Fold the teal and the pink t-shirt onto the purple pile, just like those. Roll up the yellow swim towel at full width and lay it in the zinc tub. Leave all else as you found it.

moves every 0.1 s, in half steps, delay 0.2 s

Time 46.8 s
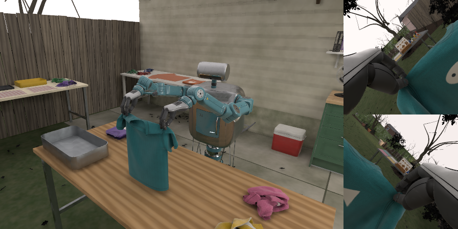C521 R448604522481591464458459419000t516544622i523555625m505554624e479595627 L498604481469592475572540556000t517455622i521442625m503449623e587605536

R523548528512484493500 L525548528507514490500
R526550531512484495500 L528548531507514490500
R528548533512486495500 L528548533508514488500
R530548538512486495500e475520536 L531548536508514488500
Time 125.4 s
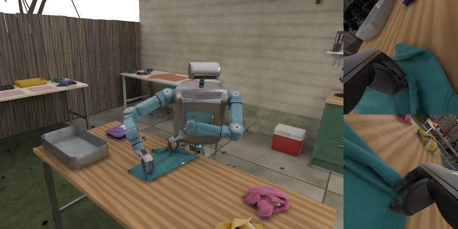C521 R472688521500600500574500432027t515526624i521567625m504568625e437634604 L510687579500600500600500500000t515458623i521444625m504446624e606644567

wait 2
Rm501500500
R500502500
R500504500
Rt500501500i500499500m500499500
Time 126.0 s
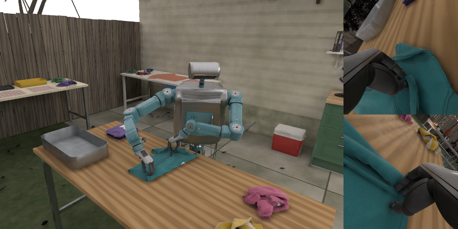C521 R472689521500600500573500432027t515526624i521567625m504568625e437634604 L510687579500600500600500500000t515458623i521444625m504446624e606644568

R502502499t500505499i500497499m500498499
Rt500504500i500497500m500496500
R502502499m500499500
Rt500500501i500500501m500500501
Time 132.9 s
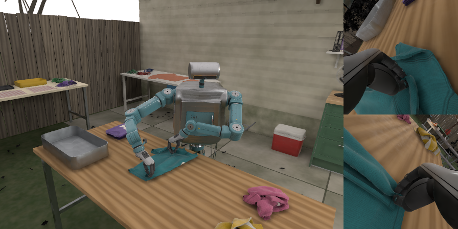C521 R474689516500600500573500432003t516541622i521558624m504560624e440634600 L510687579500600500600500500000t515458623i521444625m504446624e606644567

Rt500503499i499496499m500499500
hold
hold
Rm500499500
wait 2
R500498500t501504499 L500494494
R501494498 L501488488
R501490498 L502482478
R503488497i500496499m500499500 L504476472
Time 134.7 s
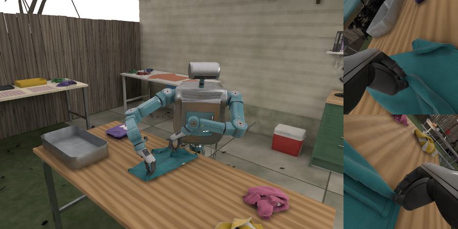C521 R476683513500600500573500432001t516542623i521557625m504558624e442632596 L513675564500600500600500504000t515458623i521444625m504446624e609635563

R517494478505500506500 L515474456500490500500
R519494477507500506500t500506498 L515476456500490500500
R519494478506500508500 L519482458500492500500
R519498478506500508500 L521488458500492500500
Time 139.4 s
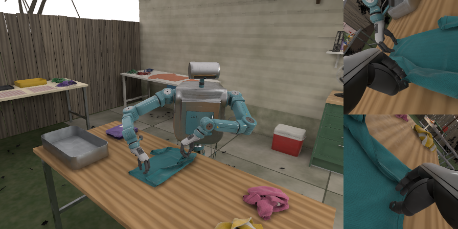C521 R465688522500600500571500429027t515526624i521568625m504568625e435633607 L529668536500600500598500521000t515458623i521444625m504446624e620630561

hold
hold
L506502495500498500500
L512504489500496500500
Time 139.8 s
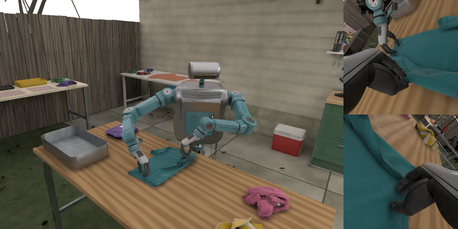C521 R465690522500600500571500429027t515526624i521568625m504567625e436634607 L529668536500600500598500521000t515458623i521444625m504446624e620630561

L523508480500494500500
Rt501500500m501501500 L529512473500492500500
L534516470500490500500
L534520470500490500500
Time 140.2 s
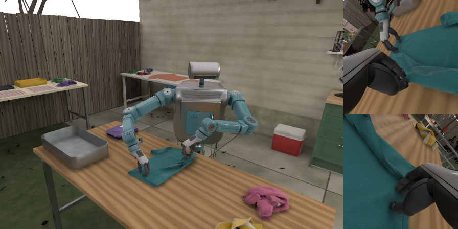C521 R465690522500600500571500429027t515526624i521568625m504567625e436634607 L533670532500600500597500525000t515458623i521444625m504446624e623631562

Rm500501500 L534524470500492500500
L532526470500492500500
L531528472500492500500
L529530473500494500500
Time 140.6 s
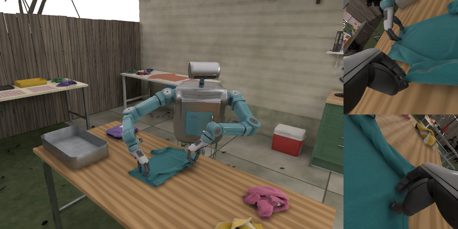C521 R465690522500600500571500429027t515526624i521568625m505568625e436634607 L540674526500600500595500531000t515458623i521444625m504446624e628633563

Rm499500500 L529534473500494500500
L526536474500494500500
L523536478
L518530482498496499500
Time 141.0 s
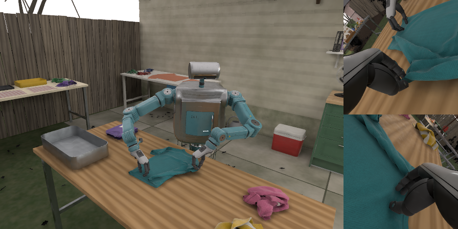C521 R465690522500600500571500429027t515526624i521568625m504568625e436634607 L546682520500600500593500536000t515458623i521444625m504446624e630636564

Rt500500501 L512524487
L509518492
L504508495
L501502498
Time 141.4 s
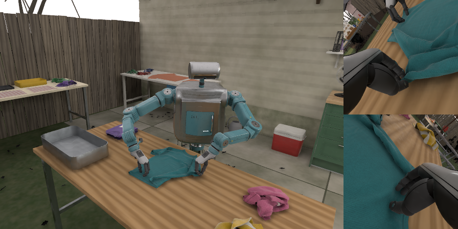C521 R465690522500600500571500429027t515526625i521568625m504568625e436634607 L549687517500600500593500537000t515458623i521444625m504446624e631638565

hold
hold
Rt500499499
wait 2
Rt499500500 L500502500
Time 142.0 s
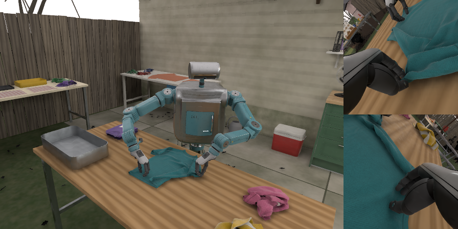C521 R465690522500600500571500429027t515526624i521568625m504568625e436634607 L549687517500600499593500537000t515458623i521444625m504446624e631638565

Rm501500500 Lt501493498
L500504500t501498499i500504499m500499500
R500498500 L500506500t501505501i500499500m500496501
Rt500499500 L500506500t501507501i500497500m500496501
R500496500 L500504500t500509501i500494500m500495501
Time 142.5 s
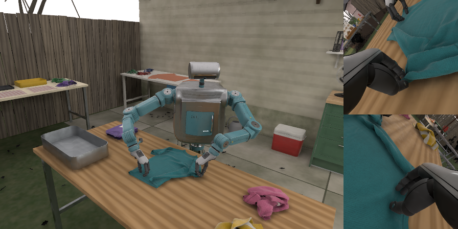C521 R465690522500600500571500429027t515526624i521568625m504568625e436634607 L549688517500600499593500537000t515459623i521444625m504445624e631639566

R500494500 Lt500506501
R500494500i500501500 L500502500t500504500i500496500m500496500
R501494498 Lt500502500
R501492498m500501500 L500500500502498501500t500503500i500497500m500496500
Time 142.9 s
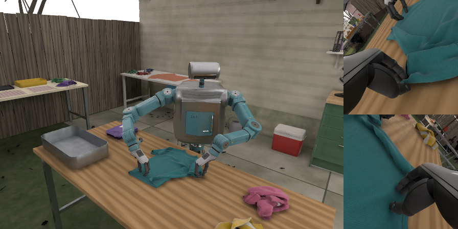C521 R465690522500600500571500429028t515525624i521568625m505568625e435634607 L549688517500600499593500537013t515467624i521439625m504440625e630639566

R501490498
R504486495t501499500i500501500m500502500 L496492499500492500500t500504500i500496500m500496500
R510480488500502500500 L492480500500484500500
R518474482t500498500i500502500 L487470502500474500500t500504500i500497500m500497500
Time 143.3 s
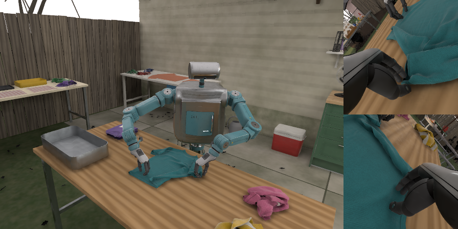C521 R466687521500600500571500429029t515525624i521569625m505569625e435633606 L549688517500600500592500540020t515471624i521435625m504435625e630639566

R521472477500504500500 L482466503500466500500m500498500
R522478475500504500500t500499500 L480472503500464500500i500498500m500498500e490486491
R519486478500504500500 L480482503500466500500
R518494480 L480492504500466500500
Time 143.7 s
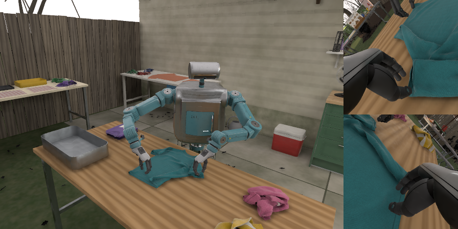C521 R469682517500600500569500428032t515523624i521571625m505570625e438632602 L546682517500600500583500556027t515474624i521433625m504432625e629636564

R518498482500504500500 L478498504500464500500
R518502482 L476502503500464500500
R518502482500504500500 L475502505500462500500
R520502483 L475502505500462500500
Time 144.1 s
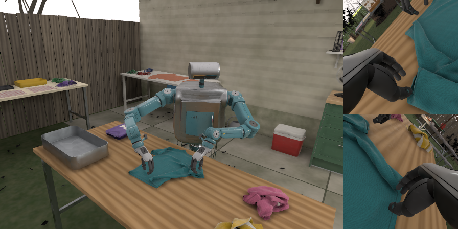C521 R473681513500600500567500426033t515523624i521571625m505570625e440632598 L542681518500600500565500576028t515474624i521432625m504432625e624637564

R518502482500502500500 L475502505500462500500
R515504484500502500500 L476504503500464500500
R515504486500504500500 L478506504500468500500
R514504489 L482506505498472499500
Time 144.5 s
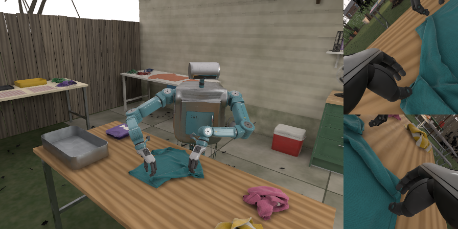C521 R477682509500600500566500425033t515523624i521571625m505570625e444633595 L536681519500600500542500591028t515474624i521432625m504431625e616639564

R509504490e506496493 L486506504498478499500
R506508493 L489508503500486500500
R503510497 L494512500500492500500
R502516499 L498520499
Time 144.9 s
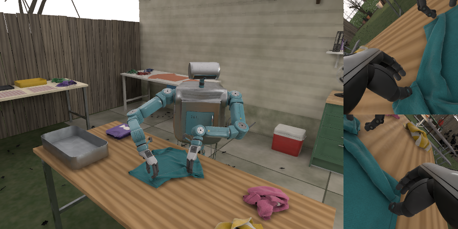C521 R479683507500600500565500424033t515523624i521571625m505570625e445633593 L533683520500600500525500597028t515474624i521432625m504431625e609640565

R500524500 L500528500e499504502
R500526500 L500528500
R500522500 L500520500
R500512500 L499514502
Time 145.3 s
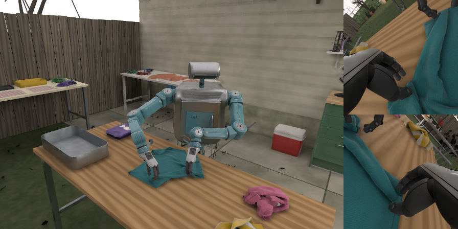C521 R480687507500600500565500424033t515523624i521571625m505570625e446634593 L532687520500600500522500597028t515474624i521432625m504431625e608641566

R500504500 L500506500
hold
hold
hold
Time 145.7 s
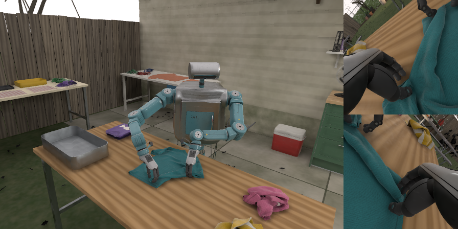C521 R479689507500600500565500424033t515523624i521571625m505570625e447635593 L532690520500600500522500597028t515474624i521432625m504431625e608642566

R500502500 L500502500
Rt500502500i500498500m500499500 Lt500499500i500501500m500502500
R500502500t500504500 Lt500497500m500501500
Rt500502500m500498500 L501500502t501493499i500503500m500502500
Rt500502500i500499500m500499500 Lt500498500m500502500
Rt500505499i500496499m500498500 L501502502t500497500i500501500
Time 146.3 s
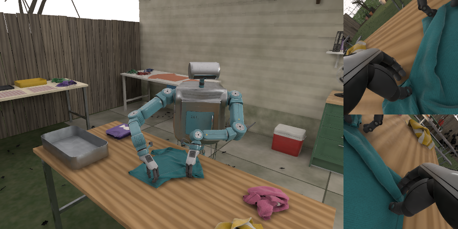C521 R479689507500600500565500424028t515526624i521569625m505569625e447635593 L532690520500600500522500597024t515472624i521433625m504433625e609642566

Rt500499500i500499500m499500500 L501500504t500500501m500502500
Rt500503500i500498500m500499500 L501500504t500499500m500501500
Rt500500501m500498500 L501500502t500496499i500503500m500502500
Rt500504500i500496500m500495500 L501502502t500497500m500504500
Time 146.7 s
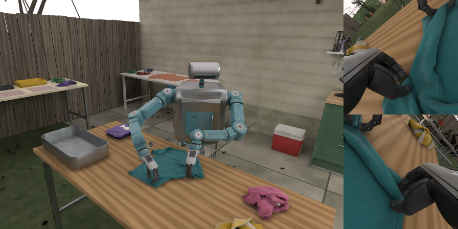C521 R479689507500600500565500424025t515527624i521567625m504568625e447635593 L532690521500600500522501597020t515470624i521434625m504435625e609642566

Rt500504500i500496500 L501500502i500504500
Rt500505500i500496500m500495500 L501500502t500498500i500504500m500504500
Rt500501500m500498500 L501500502i500504500
Rt500504499i500497500m500498500 L501500502i501500500m500501500
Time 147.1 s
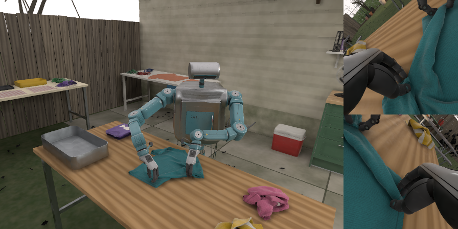C521 R479689507500600500565500424018t515531624i521563625m504564625e447635593 L533690521500600500523500597014t515467624i521438625m504439625e609643567

Rt500509497i500494498m500497499 L501500502t500494498i500502499m500502499
Rt501511497i500493498m500496499 L501500502t501490497i500505498m500503499
L501502504t501490497
Rm500498499 L501500504m500502499
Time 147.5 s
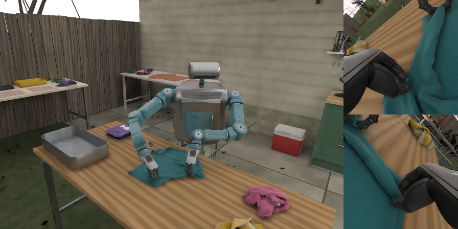C521 R479689507500600500565500424007t515537623i521558624m504560625e447635593 L533690522500600500522500597007t516463623i521440624m504441625e610643567

Rt500504499i499497499m500498499 L501500502
Ri499496499 L501500502t500496499
Rt500505499 Lm500501500
Rm500498500 Li499503499
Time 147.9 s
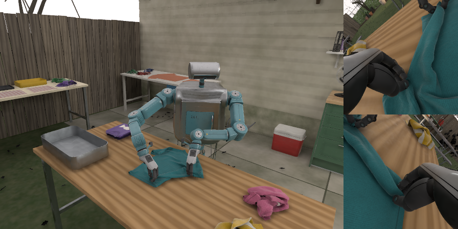C521 R479689507500600500565500424002t516541622i521557624m504558624e447635593 L533690522500600500522500597000t516458622i521443624m504443624e610643567

Ri500495499 Lt500496499
Rt501505498m500497499 Lm500502499
Rt501506498m500497499 Li500504499
R501498498500502500500i500494498m500497499 L502496501t500495498
R503490497 L504486501500498500500m500501500
R508480494 L508474500500496500500
